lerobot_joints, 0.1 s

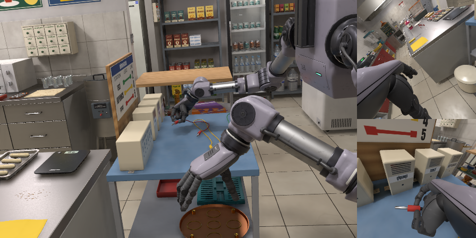R joints 3 52 80 45 -49 56, 501 -624 68, 26 36 -90, 62 -77 -13, 0, tips 13 35 108, 22 55 109, 5 45 63, -12 43 56, -28 40 51. L joints 3 52 129 -139 84 -150, 412 289 186, 0 0 -100, -100 0 0, 96, tips 15 12 123, 26 -105 124, 5 -106 125, -16 -106 122, -40 -102 103. Torso joints 527. Base. Camera 445 977 596, 3 -95 -30, -100 0 -9
{"right_j1.pos": 2.9, "right_j2.pos": 51.8, "right_j3.pos": 79.9, "right_j4.pos": 44.6, "right_j5.pos": -49.5, "right_j6.pos": 56.2, "right_grip.pos": 0, "right_thumb_x.pos": 13.2, "right_thumb_y.pos": 34.5, "right_thumb_z.pos": 107.6, "right_index_x.pos": 21.6, "right_index_y.pos": 54.8, "right_index_z.pos": 109.3, "right_middle_x.pos": 5.0, "right_middle_y.pos": 44.9, "right_middle_z.pos": 63.0, "right_ring_x.pos": -11.8, "right_ring_y.pos": 43.2, "right_ring_z.pos": 55.7, "right_little_x.pos": -27.8, "right_little_y.pos": 40.4, "right_little_z.pos": 50.7, "left_j1.pos": 3.1, "left_j2.pos": 52.2, "left_j3.pos": 129.4, "left_j4.pos": -138.7, "left_j5.pos": 83.8, "left_j6.pos": -149.8, "left_grip.pos": 100, "left_thumb_x.pos": 15.0, "left_thumb_y.pos": 12.0, "left_thumb_z.pos": 123.1, "left_index_x.pos": 25.9, "left_index_y.pos": -105.4, "left_index_z.pos": 124.4, "left_middle_x.pos": 5.0, "left_middle_y.pos": -106.2, "left_middle_z.pos": 125.3, "left_ring_x.pos": -16.1, "left_ring_y.pos": -106.3, "left_ring_z.pos": 121.7, "left_little_x.pos": -39.7, "left_little_y.pos": -102.0, "left_little_z.pos": 103.2, "t1.pos": 527.4, "forward.pos": 0.0, "left.pos": 0.0, "turn_left.pos": 0.0}

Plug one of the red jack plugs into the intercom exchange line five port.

{"right_j1.pos": 1.3, "right_j2.pos": 46.3, "right_j3.pos": 86.3, "right_j4.pos": 27.6, "right_j5.pos": -54.9, "right_j6.pos": 74.5, "right_grip.pos": 0, "right_thumb_x.pos": 20.2, "right_thumb_y.pos": 59.3, "right_thumb_z.pos": 91.8, "right_index_x.pos": 19.6, "right_index_y.pos": 32.1, "right_index_z.pos": 90.5, "right_middle_x.pos": 5.0, "right_middle_y.pos": 44.9, "right_middle_z.pos": 62.9, "right_ring_x.pos": -11.6, "right_ring_y.pos": 42.6, "right_ring_z.pos": 56.5, "right_little_x.pos": -27.6, "right_little_y.pos": 40.7, "right_little_z.pos": 51.4, "left_j1.pos": 3.0, "left_j2.pos": 52.4, "left_j3.pos": 129.4, "left_j4.pos": -138.6, "left_j5.pos": 83.7, "left_j6.pos": -149.7, "left_grip.pos": 100, "left_thumb_x.pos": 15.0, "left_thumb_y.pos": 12.0, "left_thumb_z.pos": 123.1, "left_index_x.pos": 25.9, "left_index_y.pos": -105.4, "left_index_z.pos": 124.4, "left_middle_x.pos": 5.0, "left_middle_y.pos": -106.2, "left_middle_z.pos": 125.3, "left_ring_x.pos": -16.1, "left_ring_y.pos": -106.3, "left_ring_z.pos": 121.7, "left_little_x.pos": -39.7, "left_little_y.pos": -102.0, "left_little_z.pos": 103.2, "t1.pos": 527.5, "forward.pos": -0.1, "left.pos": -0.1, "turn_left.pos": 0.0}
